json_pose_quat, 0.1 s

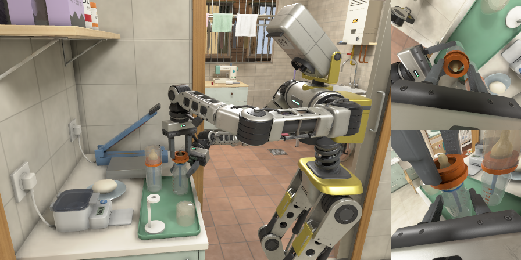R 538 118 84, 47 82 -33, 87 -50 0, 57. L 540 121 159, 0 0 -100, 85 53 0, 51. Camera 484 999 529, 0 -95 -31, -100 -1 1
{"right": {"position": [0.538, 0.118, 0.084], "rotation": [0.290, -0.705, -0.409, -0.502], "gripper": 0.057}, "left": {"position": [0.540, 0.121, 0.159], "rotation": [0.001, -0.483, -0.876, 0.000], "gripper": 0.051}}

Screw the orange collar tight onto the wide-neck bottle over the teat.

{"right": {"rotation": [0.289, -0.705, -0.408, -0.503], "gripper": 0.051}, "left": {"position": [0.540, 0.121, 0.156], "rotation": [0.001, -0.484, -0.875, 0.000], "gripper": 0.042}}
